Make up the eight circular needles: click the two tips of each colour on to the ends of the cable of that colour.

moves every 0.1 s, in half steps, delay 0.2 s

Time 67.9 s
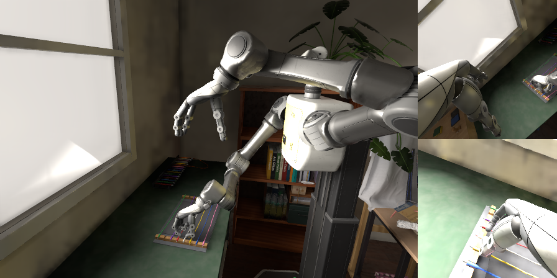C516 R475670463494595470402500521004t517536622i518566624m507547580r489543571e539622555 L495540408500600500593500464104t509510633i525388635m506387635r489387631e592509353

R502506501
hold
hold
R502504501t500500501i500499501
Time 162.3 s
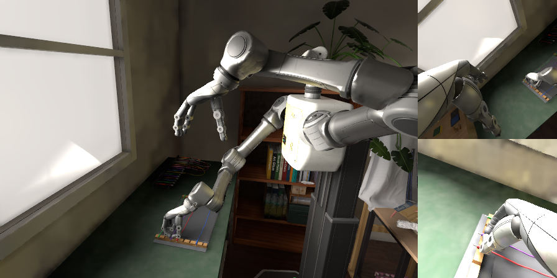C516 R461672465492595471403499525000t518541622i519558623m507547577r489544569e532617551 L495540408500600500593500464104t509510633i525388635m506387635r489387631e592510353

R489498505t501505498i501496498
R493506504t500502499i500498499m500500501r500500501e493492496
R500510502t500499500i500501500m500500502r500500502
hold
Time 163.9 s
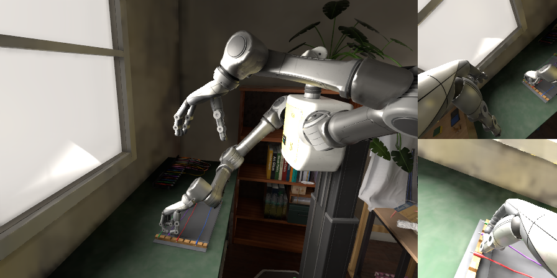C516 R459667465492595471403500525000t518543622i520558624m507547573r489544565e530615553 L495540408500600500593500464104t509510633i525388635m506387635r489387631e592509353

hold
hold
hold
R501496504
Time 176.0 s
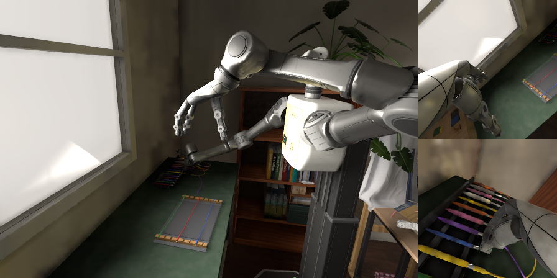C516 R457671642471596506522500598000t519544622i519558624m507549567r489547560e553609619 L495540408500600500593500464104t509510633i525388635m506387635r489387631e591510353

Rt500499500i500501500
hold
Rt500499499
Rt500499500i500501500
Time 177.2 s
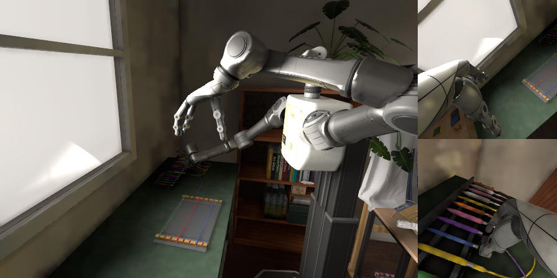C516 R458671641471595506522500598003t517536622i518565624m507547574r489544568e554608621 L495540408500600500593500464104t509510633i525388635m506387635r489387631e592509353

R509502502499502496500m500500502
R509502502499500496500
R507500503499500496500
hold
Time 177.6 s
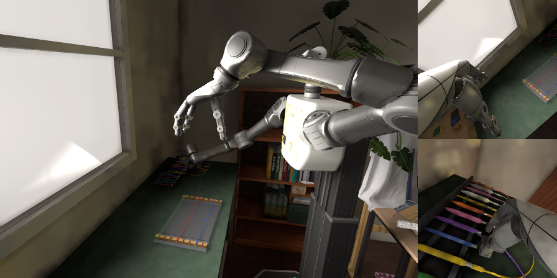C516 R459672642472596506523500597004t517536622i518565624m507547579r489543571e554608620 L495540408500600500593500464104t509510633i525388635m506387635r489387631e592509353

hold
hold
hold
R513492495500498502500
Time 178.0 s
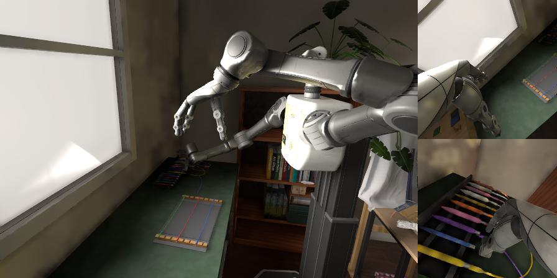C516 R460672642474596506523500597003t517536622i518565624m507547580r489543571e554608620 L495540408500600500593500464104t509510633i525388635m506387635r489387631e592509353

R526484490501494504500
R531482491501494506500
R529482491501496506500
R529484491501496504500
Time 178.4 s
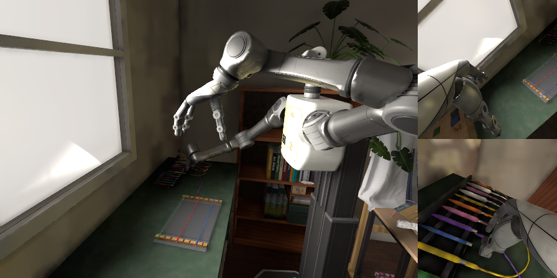C516 R462671641473596506521500598003t517536622i518565624m507547580r489543571e558609623 L495540408500600500593500464104t509510633i525388635m506387635r489387631e592509353

R527484492501494504500
R515490494
R506496499
hold
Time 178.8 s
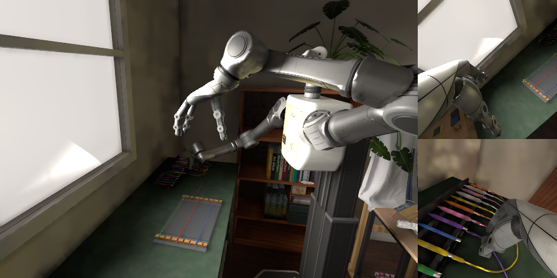C516 R468667639469595506517500599003t517536622i518565624m507547580r489543571e566609627 L495540408500600500593500464104t509510633i525388635m506387635r489387631e592509353

hold
hold
hold
hold
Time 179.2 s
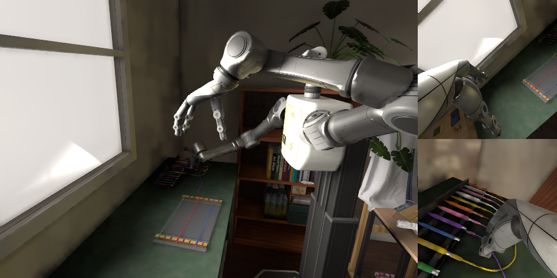C516 R468667638469595505516500599003t517536622i518565624m507547580r489543571e566609627 L495540408500600500593500464104t509510633i525388635m506387635r489387631e592509353

hold
hold
hold
R488510509500498500500
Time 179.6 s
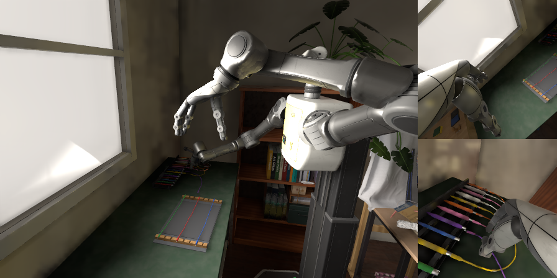C516 R468667638469595505516500599003t517536622i518565624m507547580r489543571e566609627 L495540408500600500593500464104t509510633i525388635m506387635r489387631e592509353

R475520516500496500500e473494492
R470524519500496498500
R470524519500496498500
R476524512500494498500
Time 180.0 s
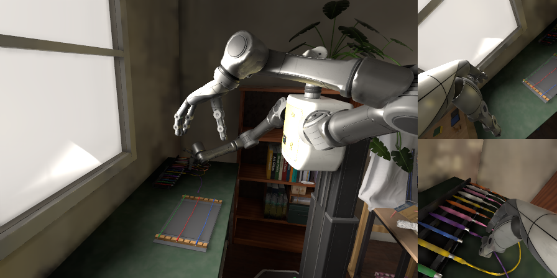C516 R465669640469595505515500599003t517536622i518565624m507547580r489543571e564608626 L495540408500600500593500464104t509510633i525388635m506387635r489387631e592509353

R484520504
R494516501500498500500
R500512500
R502508500
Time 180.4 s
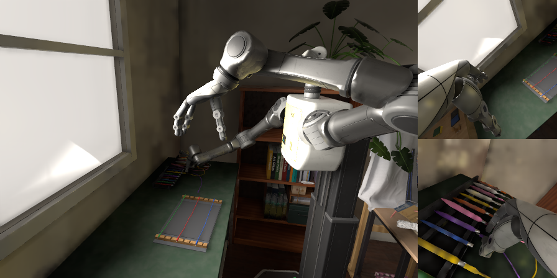C516 R460675643471596504512500599003t517536622i518565624m507547580r489543571e558608623 L495540408500600500593500464104t509510633i525388635m506387635r489387631e592509353

Ri500501500
hold
Rt500502500i500499500
Rt501505500i500496501
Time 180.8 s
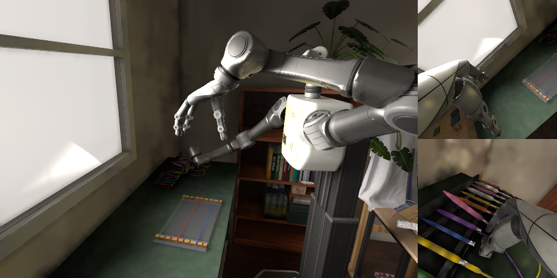C516 R459676643471596504512499599003t517536622i519565624m507547580r489543571e558609622 L495540408500600500593500464104t509510633i525388635m506387635r489387631e592509353

hold
Rt501505500i501495500
Rt501505500i501494500
Rt501505500i501494500
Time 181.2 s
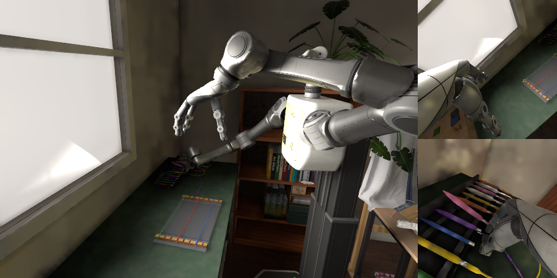C516 R459676643471595504512499599000t518540622i519563624m507547580r489543571e558609622 L495540408500600500593500464104t509510633i525388635m506387635r489387631e592509353

R504502499t500501500i500499500
R516496496t500504498i500497498m500500499
R526488496t500505497i500496497m500500497r500501497
R522476499t501506497i501494497r500500497
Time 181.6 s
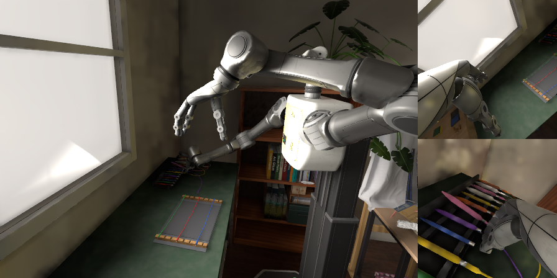C516 R460676643471595504512499599000t518543623i520559625m507547580r489543571e558609622 L495540408500600500593500464104t509510633i525388635m506387635r489387631e592509353

R510470500t501507497m500500496r500500497
R504478499t501508497i501493497m500500497r500500497
Rt501507498i501495498m500500497r500500497
Rt501506498m500500497r500500497
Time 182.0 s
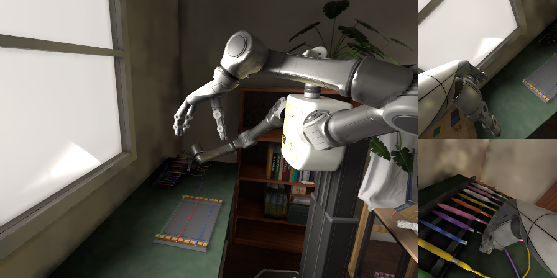C516 R463672642470595504511500599000t518543622i519558624m507547577r489543568e562608625 L495540408500600500593500464104t509510633i525388635m506387635r489387631e592509353

R500500500m500500497r500501497
Rm500500497
R504498499m500501498
R509496496500506498500e494498499
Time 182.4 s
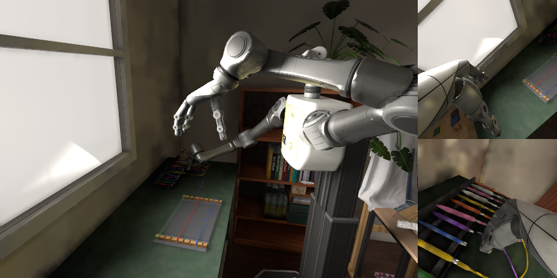C516 R463671642471596504511500599000t518543623i520558624m507547573r489544564e562608626 L495540408500600500593500464104t509510633i525388635m506387635r489387631e592509353

R512496491499512496500e487500495
R508498492499512494500
R501500494499510496500
R496500499500508498500
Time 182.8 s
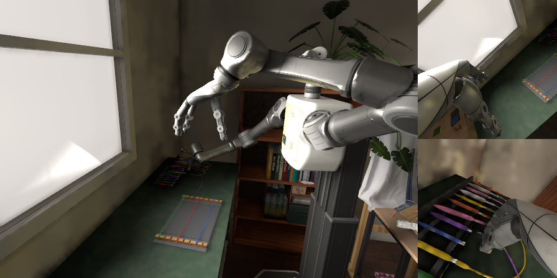C516 R464671641472596504516500599000t518543623i520558624m507548571r489545563e561608625 L495540408500600499593500464104t509510633i525388635m506387635r489387631e592509353

R496502501500504498500
R498500500500502498500
hold
hold
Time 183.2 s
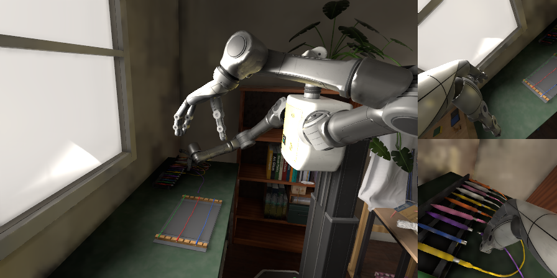C516 R464671641475597505521500598000t518543623i520558624m507548571r489545563e558609623 L495540408500600500593500464104t509510633i525388635m506387635r489387631e592509353

hold
hold
hold
R496498501
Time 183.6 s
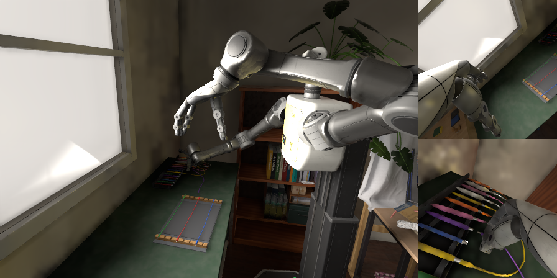C516 R464671641475597505522500598000t518543623i520558624m507548571r489545563e558609623 L495540408500600500593500464104t509510633i525388635m506387635r489387631e592509353

R492498502
R494498501
R498500500
hold
R500498502
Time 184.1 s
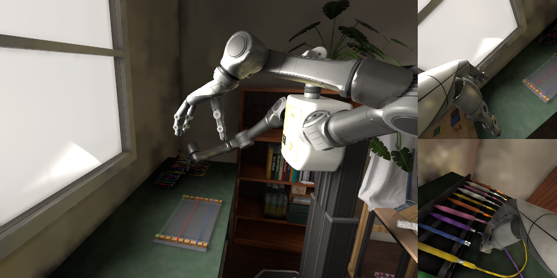C516 R462671641475597505522500598000t518543623i520558624m507548571r489545563e556608622 L495540408500600500593500464104t509510633i525388635m506387635r489387631e592509353

hold
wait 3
R500498500
R498496500
R496496501
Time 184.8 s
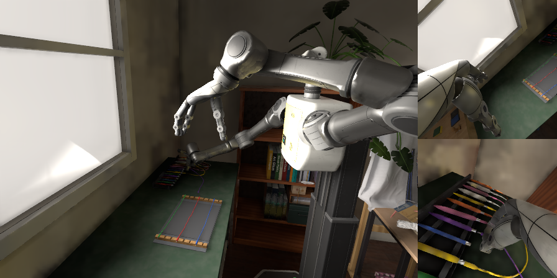C516 R462671641475597505522500598000t518543623i520558624m507548571r489545563e556608622 L495540408500600500593500464104t509510633i525388635m506387635r489387631e592509353

R494498501
hold
hold
Rt501506497m500500499r500501499
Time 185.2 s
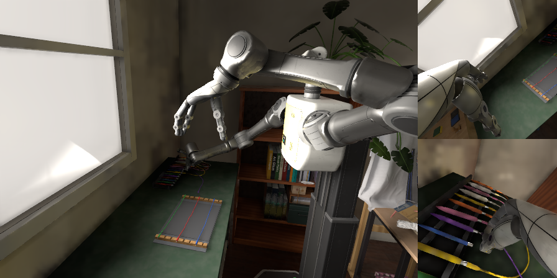C516 R461671641475597505522500598000t518543623i520559624m507548571r489545563e555608621 L495540408500600500593500464104t509510633i525388635m506387635r489387631e592509353

Rt501505498
Rt502507497i501493497m500500501
R500498500t502513494i502488493r500500501
R498498500t503521490i504481488m500500501
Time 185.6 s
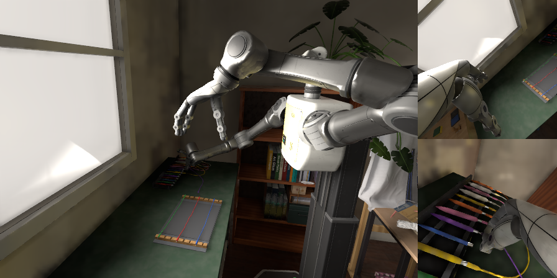C516 R461671641475597505522500598000t518543623i520558624m507548570r489546562e555608621 L495540408500600500593500464104t509510633i525388635m506387635r489387631e592509353

R496498501t504527485i505475483m500500499r500500499
R494498501t504530482i506473480m500500498r500501498
R492498502t505531481i507472479m500501498
R491498504t505531481m500501498r500501499
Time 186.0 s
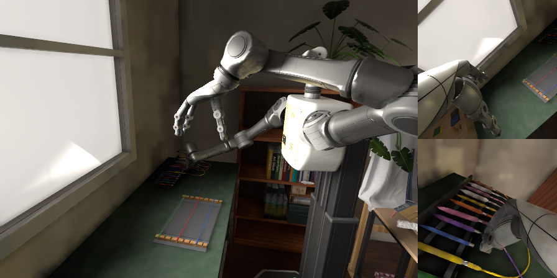C516 R460671641475597505522500598000t518544623i519558624m507548570r489546562e554608621 L495540408500600500593500464104t509510633i525388635m506387635r489387631e592509353

R488498503t505531481
R486500503t505531481r500500499
R484500504t505531481
R484500504t505531481
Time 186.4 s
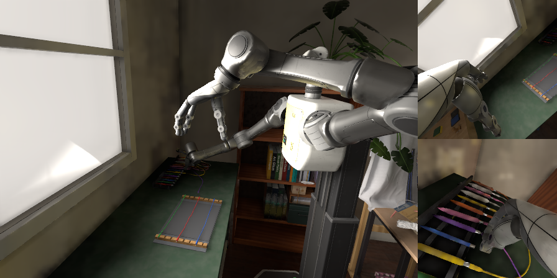C516 R459671641475597505522500598000t518544623i519558624m507549568r489547561e553608620 L496540408500600500593500464104t509510633i525388635m506387635r489387631e592510353

Rt504531481
Rt504531481
Rt504531481
Rt504531481
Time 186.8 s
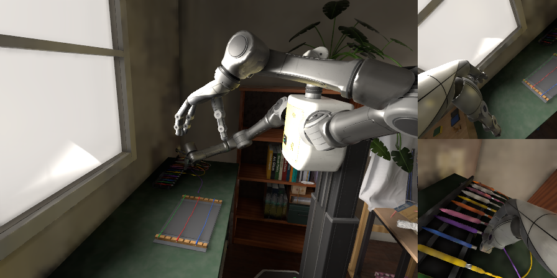C516 R458671642476597506522500598000t518544623i519558624m507549568r489547560e552608620 L496540408500600500593500464104t509510633i525388635m506387635r489387631e592510353

R490498500t504531481
R498498499t504531481
R507498496t503524487i505478485
R508500498t501509497i502492496
